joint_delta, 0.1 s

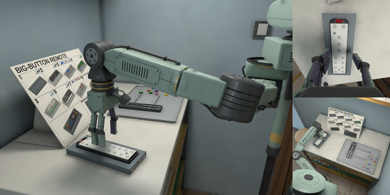R joints -73 102 80 87 -101 -101 -3, 708 260 70, -1 0 -100, -22 -97 0, 66. Torso joints 598. Camera 444 845 419, 22 -92 -34, -97 -23 0

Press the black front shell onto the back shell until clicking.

R518524486532468494428499
